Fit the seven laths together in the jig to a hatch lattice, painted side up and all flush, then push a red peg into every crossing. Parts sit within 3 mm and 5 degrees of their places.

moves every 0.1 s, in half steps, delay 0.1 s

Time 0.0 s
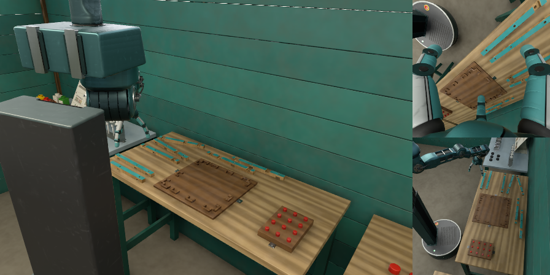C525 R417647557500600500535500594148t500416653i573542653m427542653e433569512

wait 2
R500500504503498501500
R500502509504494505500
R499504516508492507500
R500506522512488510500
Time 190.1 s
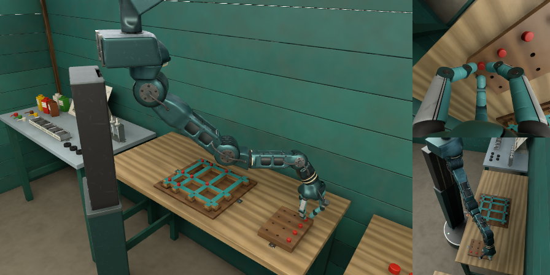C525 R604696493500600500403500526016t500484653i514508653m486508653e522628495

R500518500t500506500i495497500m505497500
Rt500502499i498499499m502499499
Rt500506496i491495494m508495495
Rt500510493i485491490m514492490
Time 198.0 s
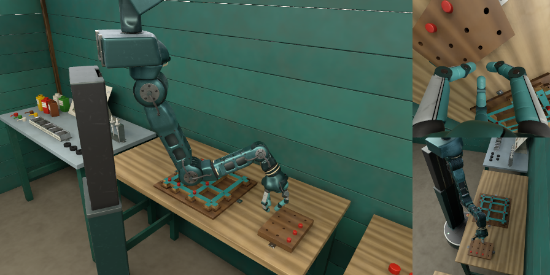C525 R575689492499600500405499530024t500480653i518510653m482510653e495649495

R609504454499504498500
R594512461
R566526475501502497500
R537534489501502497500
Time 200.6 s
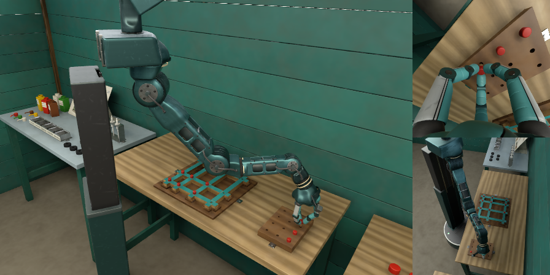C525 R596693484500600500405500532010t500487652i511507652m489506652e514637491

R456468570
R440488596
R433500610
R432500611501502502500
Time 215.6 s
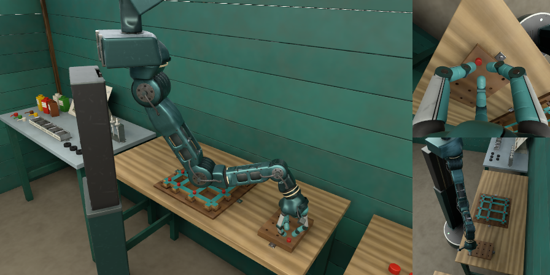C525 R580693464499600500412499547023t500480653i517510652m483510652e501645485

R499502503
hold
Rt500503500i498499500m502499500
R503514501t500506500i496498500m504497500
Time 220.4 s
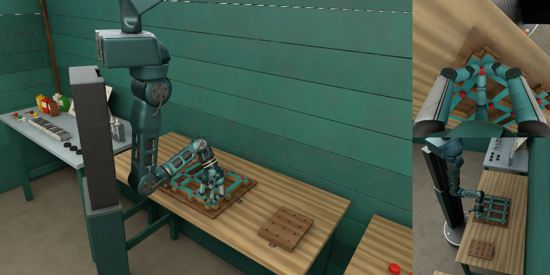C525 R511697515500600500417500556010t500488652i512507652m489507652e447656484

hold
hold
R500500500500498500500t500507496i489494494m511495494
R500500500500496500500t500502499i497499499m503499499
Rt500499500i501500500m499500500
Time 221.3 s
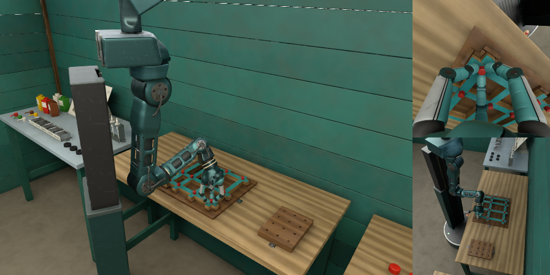C525 R511697515500600500416500554014t500486652i514508652m487508652e447656484

R501458502t500487500i510506500m490506500
R501446502t500483500i514508500m486508500
R500442500t500482500i516509500m484509500
R500446500498504501500t500482500i517510500m483510500
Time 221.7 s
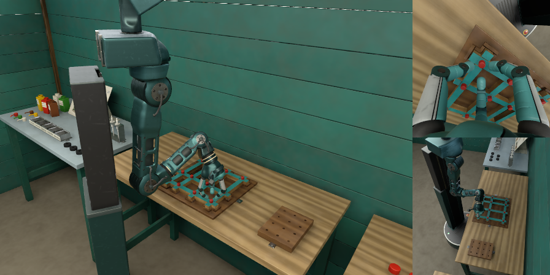C525 R511690515500600501416500555036t500473652i523513652m478513652e449657485

R500454500499506503500t500482500i517510500m483510500
R500474500501504502500t500482500i517510500m483510500
R500492500500502500500t500485500i513507500m486508500
hold
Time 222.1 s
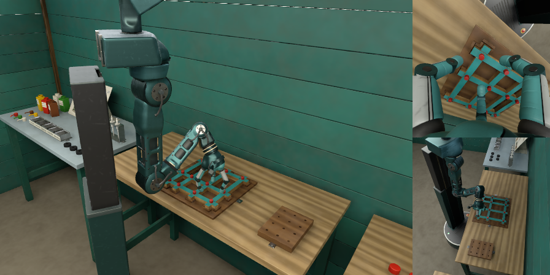C525 R511680515500600501418499557081t500451652i543525652m458524653e453657489

R500500500
hold
hold
hold
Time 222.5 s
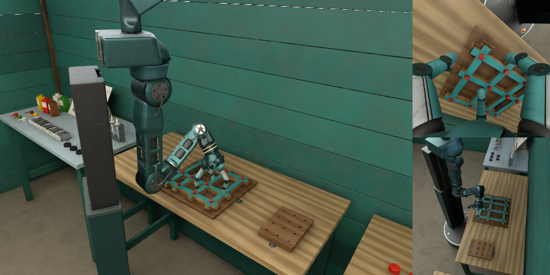C525 R511680515500600500418500557099t500442652i550529652m450529652e453657489

hold
hold
hold
hold
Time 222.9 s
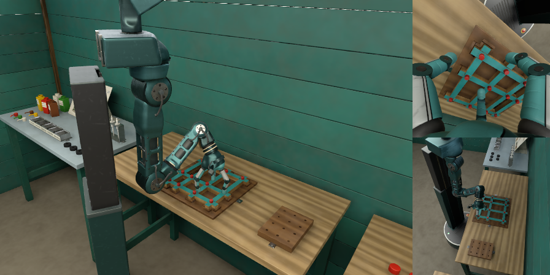C525 R511680515500600500418500557099t500442652i550529652m450529652e453657489

hold
hold
hold
hold
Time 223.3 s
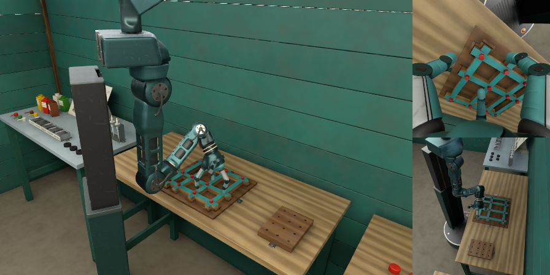C525 R511680515500600500418500557099t500442652i550529652m450529652e453657489

done
